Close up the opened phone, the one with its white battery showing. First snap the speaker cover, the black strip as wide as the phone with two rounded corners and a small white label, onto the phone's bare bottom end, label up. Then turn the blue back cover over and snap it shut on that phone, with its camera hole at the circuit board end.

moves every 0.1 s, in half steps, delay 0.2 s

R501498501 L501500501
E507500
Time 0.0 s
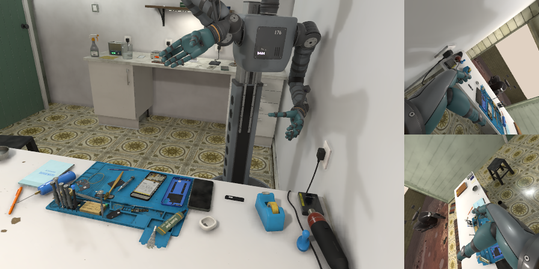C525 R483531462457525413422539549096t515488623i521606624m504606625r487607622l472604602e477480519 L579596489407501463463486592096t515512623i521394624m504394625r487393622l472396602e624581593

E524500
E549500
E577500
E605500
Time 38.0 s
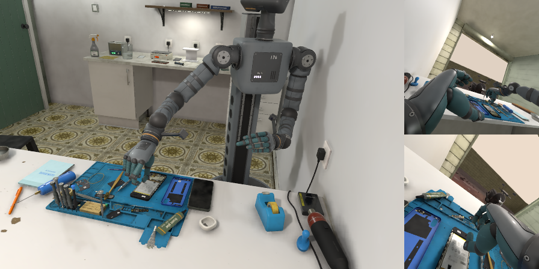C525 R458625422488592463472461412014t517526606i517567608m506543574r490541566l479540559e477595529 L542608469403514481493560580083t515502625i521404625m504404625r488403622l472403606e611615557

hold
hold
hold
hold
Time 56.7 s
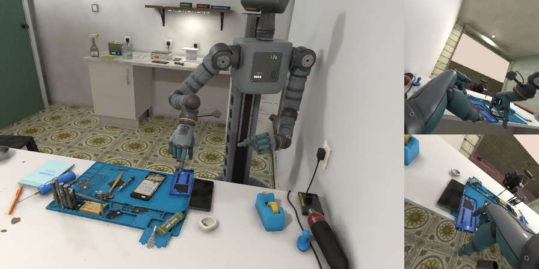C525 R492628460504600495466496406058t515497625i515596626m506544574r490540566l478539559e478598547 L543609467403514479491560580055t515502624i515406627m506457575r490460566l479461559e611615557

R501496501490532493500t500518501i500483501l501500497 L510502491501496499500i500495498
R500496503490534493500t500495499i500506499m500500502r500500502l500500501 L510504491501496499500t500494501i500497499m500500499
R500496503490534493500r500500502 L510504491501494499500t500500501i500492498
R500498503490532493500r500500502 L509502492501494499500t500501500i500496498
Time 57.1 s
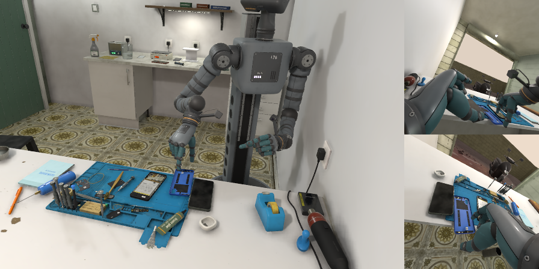C525 R491627459507599485440492420036t515512626i515581627m506544571r490540563l479539557e486604548 L545610464405516475489558580055t515502624i515407627m506457575r490460566l479461559e611615556

R501498501490532495500t500495499 L509502492501496499500i500497498
R501496501490532495500 L509502492501496499500i500499499m500500501
R501498504490532493500 L509502492501496499500
R501500504490532493500 L509502492501496499500
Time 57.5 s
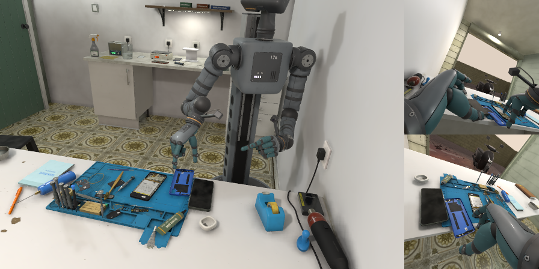C525 R491626459507597475422490438056t515498625i515595626m506544574r490540566l479539559e494609547 L547611462406517472486558581055t515502625i515406627m506457574r490460566l479461559e611615555

R501500501489534494500 L507502493501496499500t500499500i500495498
R501500501489534494500 L509500495500496500500t500487501i500504501m500500498r500500499l500500499
R501502501490532493500e530510489 L509500495500496500500t501475500i500517501m501500497r500500497l500500498
R503504503490532493500 L506502495501496499500t501471499i501525501m501500497l500500497
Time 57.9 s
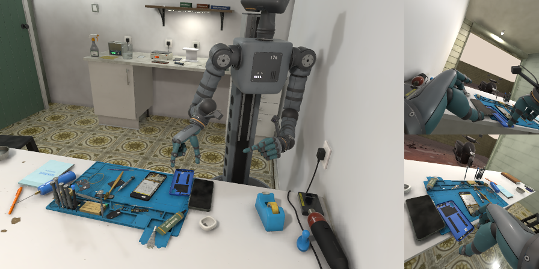C525 R491626459505594467410490458056t515498624i515595626m506544574r490540566l479539559e501612546 L549611460407519469485557581055t515502624i515407627m506457575r490460566l479461559e612615555

R503504503490532493500e523506487 L506502495t500513499i500488497m500500502r500500501l500500502
R501504501492530494500e509502486 L506500497500498500500t499518500i499484498l500500502
R500504503492528494500 L506500497500496500500t499498499i499506497
R500502503493526495500e506500486 L504500496t500491499i500513498r500500501l500500501
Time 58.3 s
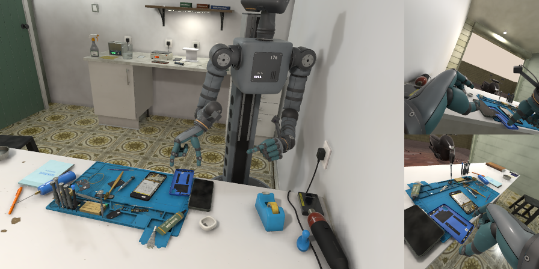C525 R491627459501591459401494485056t515498624i515595626m506544574r490540566l479539559e508613543 L550612458408520467483556581037t515488626i516414628m506457573r490460565l479461558e611615555

R501502501493522495500e492498486 L506500497500498500500t500498499i500503498
R501500501494516497500 L506500497t500511499i500488499
R501500501496512498500 L506500497501498499500t500516500i500484500
R501500501499508499500 Lt500513500i500488500
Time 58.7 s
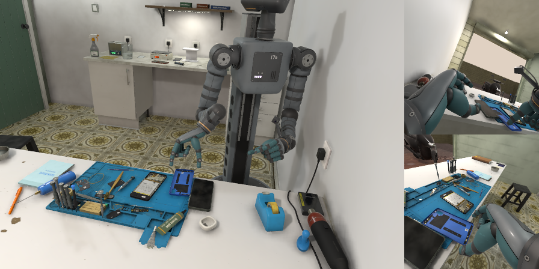C525 R491628459496589454400498504057t515498624i515595626m506544574r490540566l479539559e508613541 L551612457408520465481556581034t515487624i515419625m506457575r490460566l478461560e611615555

hold
hold
hold
R502512496
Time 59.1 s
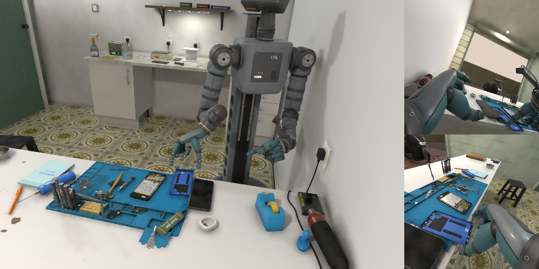C525 R491628459495588454400499509057t515498624i515595626m506544574r490540566l479539559e510614540 L552612457409521464481556581056t515502624i515405625m506457575r490460566l478461560e612615554

R500526489e496498501
R500526489499500499500e496498498
R499518493
R500508497
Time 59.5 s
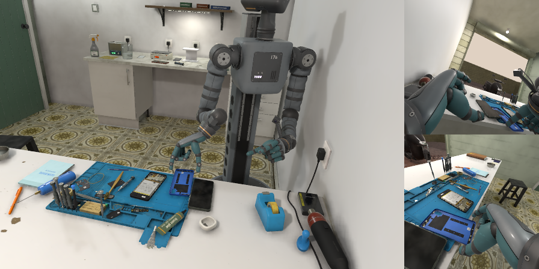C525 R491632457495588454400499509057t515498624i515595626m506544574r490540566l479539559e509613540 L552612457409521465481556581056t515502624i515405625m506457575r490460566l478461560e612615554

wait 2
Rt500503500i500498500
Rt500505500i500496500
Rt500505500
Rt500505500i500497500
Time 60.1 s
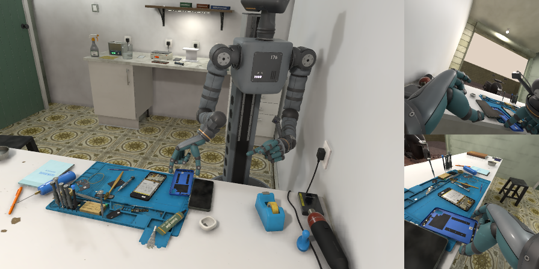C525 R491634456495588453400499509052t515501624i515593626m506544574r490540566l479539559e509613540 L552612457409521464481556581056t515502624i515405625m506457575r490460566l478461560e612615555

Rt500504500i500496500
R501500501t500504500
Rt500504500i500496500
Rt500504500i500496500
Ri500497500
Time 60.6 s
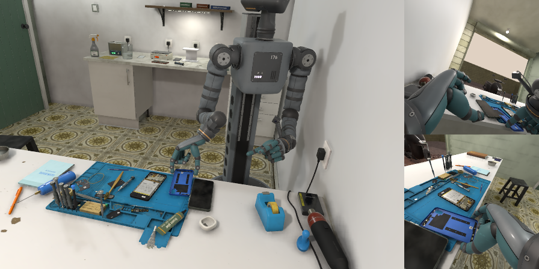C525 R491634456495588453400499509045t515506624i515589626m506544574r490540566l479539559e509613540 L552612457409521464481556581056t515502624i515405625m506457575r490460566l478461560e612615554

Rt500510500i500490500m500500497r500501498l500501498
Rt501518499i501483499r500500497l501500497
R501498501t501519499i501482499m500500497r500500497l501500497
Rt501520498i501481499m500500497r500500497l501500498
Rm500500497r500500497l500500498
Rm500500497r500500497l500500498
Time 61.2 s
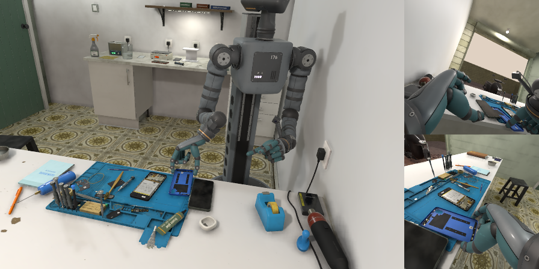C525 R491634456495588453400499509042t515508625i515586625m506544571r490540562l479539556e509613540 L552612457409521464481556581056t515502624i515405625m506457575r490460566l478461560e612615554

Ri502480498m500500497r500500497l500500498
hold
R501496501t500519498m500500497r500501498l500501498
R500478503
R499458501500496500500i501481499m500500497
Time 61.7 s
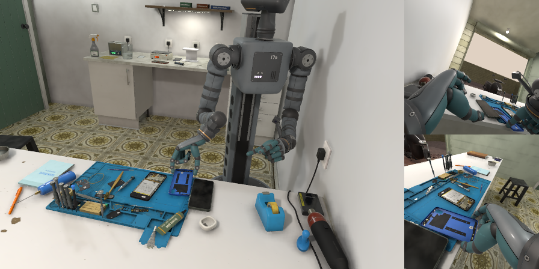C525 R491634456495588453400499509042t515508624i515586625m506544566r491540559l479539553e509613540 L552612457409521464481556581056t515502624i515405625m506457575r490460566l478461560e612615554

R497448500503486500500t501520498m500501498r499501499l500501499
R501446499507474499500
R504452496509468498500
R504462496509464498500r500501499l500501499
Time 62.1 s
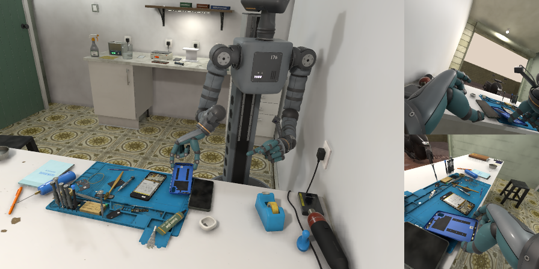C525 R490626456498589454400499504042t515509624i515587625m506544563r490541557l479541552e508613538 L552612457409521465481556581056t515502624i515405625m506457575r490460566l478461560e612615555

R504470496507464496500e462488491
R506470495507464496500
R507472496504462496500
R509472498502462496500
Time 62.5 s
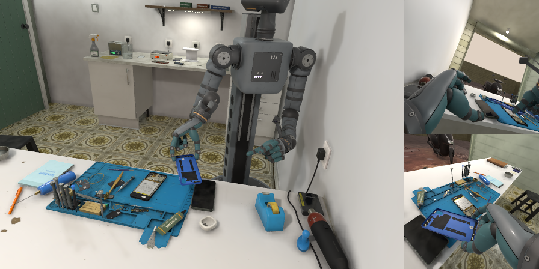C525 R492618455511591461402502478042t515509624i515587625m506545563r490542556l478542551e501611535 L552612457409521464481556581056t515502624i515405625m506457575r490460566l478461560e612615555

R509474498500464497500
R510476496499464496500
R512478495496464496500
R513478496496464496500
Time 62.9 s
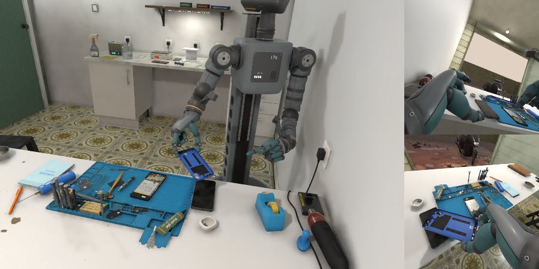C525 R494612454524592468413506451042t515509624i515587625m506545563r490542556l478542551e495608534 L552612457409521464481556581056t515502624i515405625m506457575r490460566l478461560e612615554

R513480496493464495500
R516484496490464495500
R517486498487464498500
R517488498486466499500
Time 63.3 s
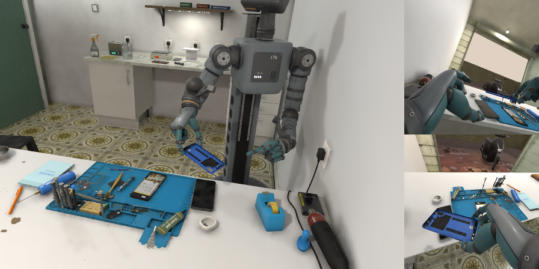C525 R497607453535590474430506429042t515509624i515587625m506545563r490542556l478542551e491606535 L552612457409521465481556581056t515502624i515405625m506457575r490460566l478461560e612615554

R520492498484468501500
R520494498483468502500
R523496498480468502500
R523498498479470503500
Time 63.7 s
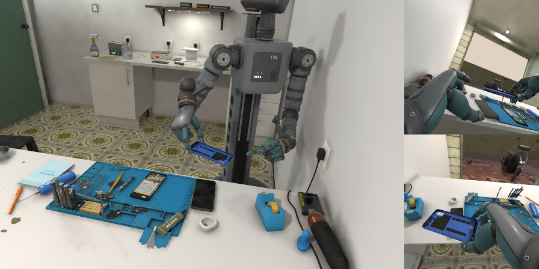C525 R501605452543587475454497411042t515509624i515587625m506545563r490542556l478542551e489606539 L552612457409521465481556581056t515502624i515405625m506457575r490460566l478461560e612615554

R524502500478472506500
R525504501476472509500
R528506501474474510500
R528508501474476510500
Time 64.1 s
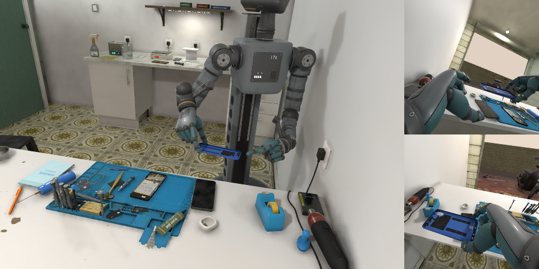C525 R505605451546585472473483405042t515509624i515587625m506545563r490542556l478542551e490607543 L552612457409521465481556581056t515502624i515405625m506457575r490460566l478461560e612615554

R528512501474478513500
R525514501474478516500
R525514501475480517500
R525514501477484516500
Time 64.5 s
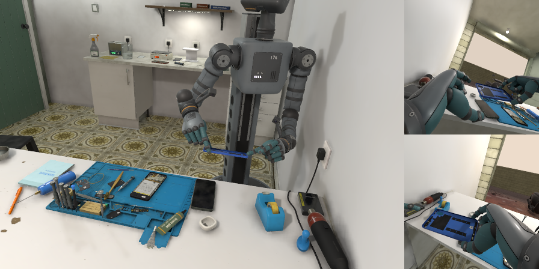C525 R512607451544582463496461408042t515509624i515587625m506545563r490542556l478542551e492608550 L552612457409521465481556581056t515502624i515405625m506457575r490460566l478461560e612615554

R522512504478488515500
R520512504482490513500
R515508502487492509500
R510506502490494507500
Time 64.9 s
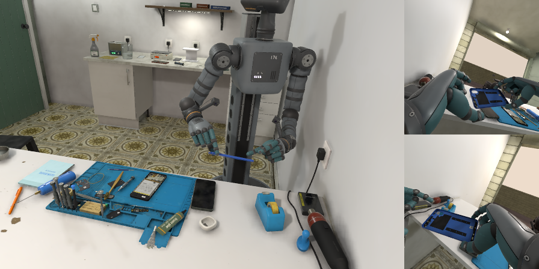C525 R516610451539580455510448415042t515509624i515587625m506545563r490542556l478542551e493608554 L552612457409521464481556581056t515502624i515405625m506457575r490460566l478461560e612615554

hold
R504500502499498501500
hold
R501498501
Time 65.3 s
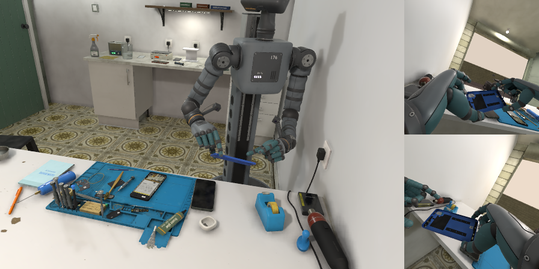C525 R518612450537579451517442420042t515509624i515587625m506545563r490542556l478542551e493607556 L552612457409521464481556581056t515502624i515405625m506457575r490460566l478461560e612615554

R503496503
R509490510502500496500
R519484518502500493500
R522482521502500493500
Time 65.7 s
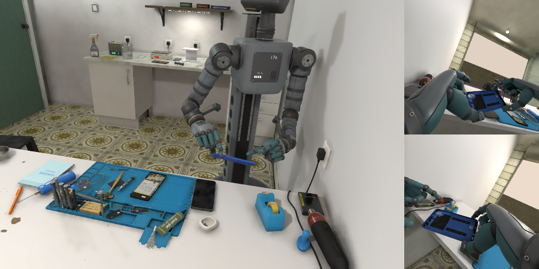C525 R518611450537579451517442420042t515509624i515587625m506545563r490542556l478542551e493607555 L552612457409521464481556581056t515502624i515405625m506457575r490460566l478461560e612615554

R522482521500498494500
R518482516
R511486512
R505492506
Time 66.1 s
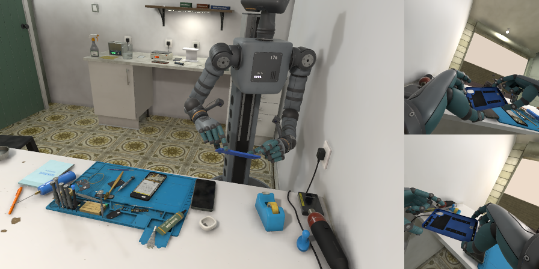C525 R523607455542577452515442420042t515509624i515587625m506545563r490542556l478542551e495608558 L552612457409521465481556581056t515502624i515405625m506457575r490460566l478461560e612615554

hold
hold
hold
Lt500494500i500505500
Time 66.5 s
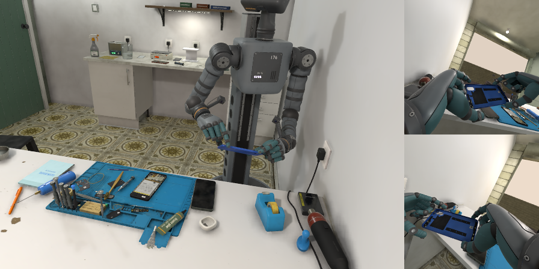C525 R524606456542577452515442420042t515509624i515587625m506545563r490542556l478542551e496608558 L552612457409521464481556581056t515502624i515405625m506457575r490460566l478461560e612615554

hold
Lt500495500i500505500
Lt500495500i500505500
Lt500495500i500505500
Lt500495500i500505500
Lt500497500i500503500
Lt501490500i501510500m500500498r500500498l501500498
Lt501483499i501517499m500500497r500500497
Lt501480499i502519499m500500497r500500497l501500497
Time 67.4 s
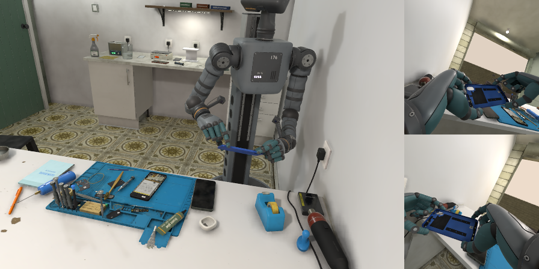C525 R524606456542577452515442420042t515509624i515587625m506545563r490542556l478542551e495608558 L552612457409521465481556581044t515494624i515413625m506457575r490460566l478461560e612615554

Lt501479498i502520498m500500497r500500497
Li501520498m500500497r500500497l501500497
Lm500500497r500500497
Lm500500497r500500497l500500498
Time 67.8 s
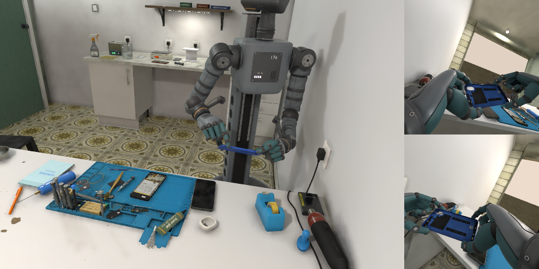C525 R524606456542577452515442420042t515509624i515587625m506545563r490542556l478542551e496608558 L552612457409521464481556581042t515492624i515414625m506457570r490460562l479461556e612615554

Lm500500497r500500497l500500498
Rt501510500i501490500
Rt500499500i500499500 Lm500500497r500499498l500499498
Ri500501500
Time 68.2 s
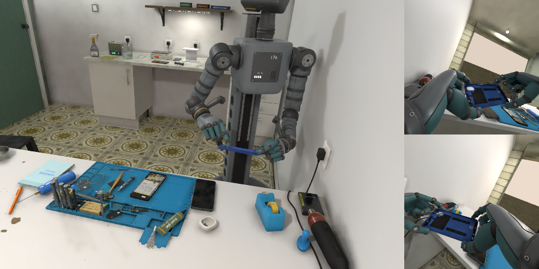C525 R524606456542577452515442420042t515509624i515587625m506545563r490542556l478542551e496608558 L552612457409521465481556581042t515492624i515415625m506457566r491460559l479461553e612615554

Rt500499500i500502500
Rt500499500i500502500 Lm500499498r499499499l500499499
Rt500498500i500502500
Rt500492500i500507500m500499504r500500503l500498503
Rt500492500i500506500m500498507r500499503l500499503 Lm500499500r500498499l500499500
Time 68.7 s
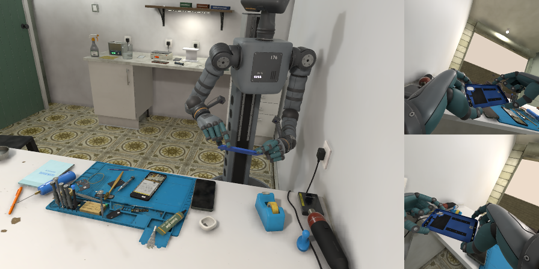C525 R524606456542577452515442420046t515506624i515590625m506545563r490542556l478542551e496608558 L552612457409521465481556581042t515492624i515415625m506456564r490459557l479460552e612615554

Ri500503500m500498507r500498507l501498506
Rm500500506r500499505l501500504
Rm500501504r500500504l500500503
Rm500501503r500500502l500500502
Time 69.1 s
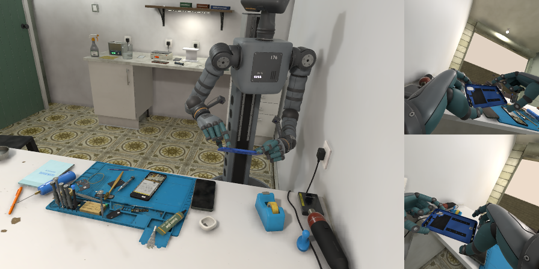C525 R524606456542577452515442420055t515499624i515596625m506543569r490541560l478540554e495608558 L552612457409521464481556581042t515492624i515415625m506455563r490457556l478458551e612615554

R497496506r500500502
R488488508r500500502
R478480509l500500501 L499498501497500497500
R470472511501500501500 L496498504492500491500
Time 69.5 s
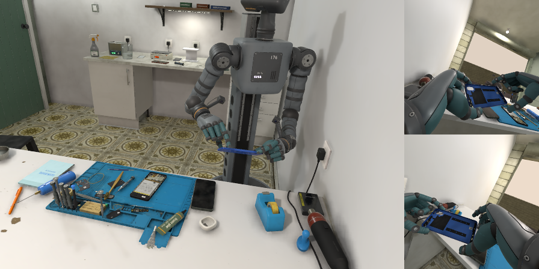C525 R523605456542577452515442420056t515498624i515596625m506544574r490540565l478540558e494607559 L552612457409521464481556581042t515492624i515415625m506455563r490457556l478458551e612615554

R470470509502500509500l501499501 L490496507484500485500
R482474501502498517500 L487494509480500481500
R493482493503496521500 L486492508478500476500e503500497
R500488489505494523500 L486492508477500475500e512500495
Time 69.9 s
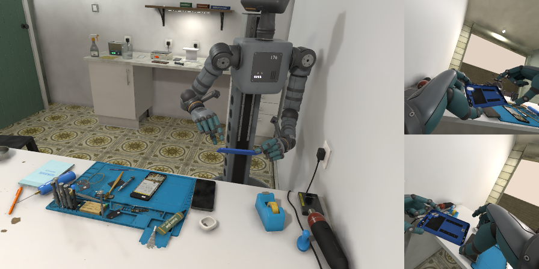C525 R518601458540579453516443419056t515498624i515596625m506544574r490540566l478540559e490605559 L550612457410524463485562577042t515492624i515415625m506455563r490457556l478458551e611615554

R506490486506494524500 L486490508474498475500e510500493
R508490488506496524500 L485488511474498475500
R506488489506494524500 L485488511474500475500
R507488490507494523500 L487488509474500475500t500480498
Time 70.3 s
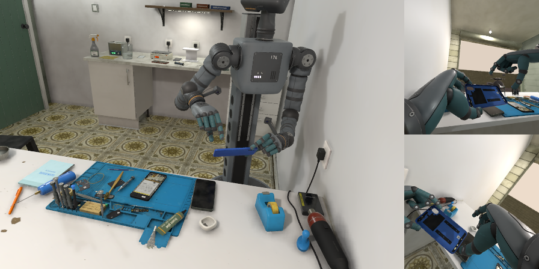C525 R517598455527586457529450418056t515498624i515596625m506544574r490540566l479539560e483602550 L547611458416534457498576565042t515492624i515415625m506455563r490457556l478458551e612615554

R508488488506494522500 L486486508474500478500
R508486488506492522500 L488486508474498478500
R509486489509492522500 L488486508473498476500
R510486491509492522500 L488486508473498476500
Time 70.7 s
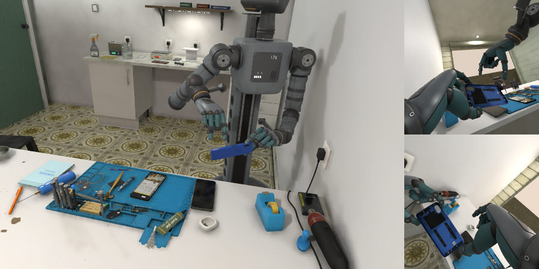C525 R517596452512592463542462418056t515498624i515596625m506544574r490540566l479539560e475595537 L544608460424540448515587546043t514492624i515415625m506455563r490457556l478458551e612615553

R509488492509492522500 L490486507474498478500
R509488492509490519500 L490486507474498478500e510498491
R510488491509490519500 L490486507473498476500e521498484
R510490491512490519500 L490486507471498478500e516498485
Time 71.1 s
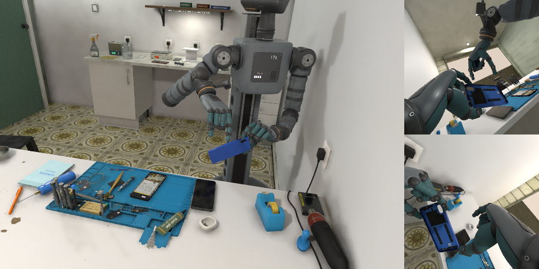C525 R519593450498596470552476418056t515498624i515596625m506544574r490540566l479539560e471587526 L541605461433542439531591529043t514492624i515415625m506455563r490457556l478458551e613615553

R510492493512488519500 L491488508473498479500e506500492
R510492493511488517500 L491490508473498479500e497500494
R512492495512486516500 L491490505471498478500e496500496
R513494496511486515500 L491490505473498479500
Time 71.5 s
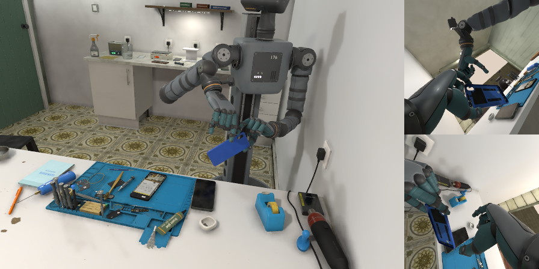C525 R520592448488597477561489421056t515498624i515596625m506544574r490540566l479539560e471582517 L539603461440539430544589512043t514492624i515415625m506455563r490457556l478458551e615615551

R511496498511484515500 L493490507473498479500
R511498498512484513500 L491492508473498479500
R513498499512484513500 L491494505470498479500e507498490
R513498499511482512500 L491494505471498480500e510498488
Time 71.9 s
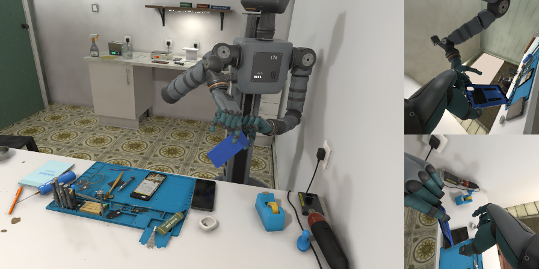C525 R521591447478596484569504428056t515498624i515596625m506544574r490540566l479539560e475578508 L538601462448533421559581495043t514492624i515415625m506455563r490457556l478458551e614615550

R514498501512482510500 L494494505471496480500
R513498502511482509500 L493492507471496480500
R513500502510482507500 L493492507471498480500
R513500502510482507500 L493492507471498480500
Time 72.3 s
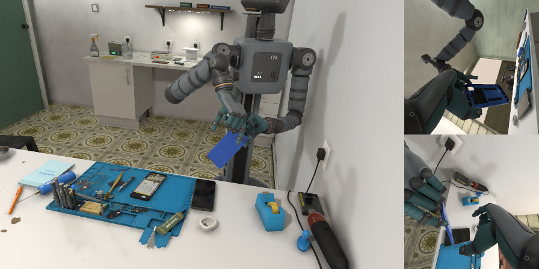C525 R524591446471595490577517439056t515498624i515596625m506544574r490540566l479539560e479576501 L536599462454522414571568480042t514492624i515415625m506455563r490457556l478458551e615614549

R511500503508482506500e508486485 L494492508471496480500
R510500505507484505500e502484490 L494492508472496482500
R507500505504488504500e500484492 L495492507475498485500
R507498505504488504500e500486492 L496492504481498488500
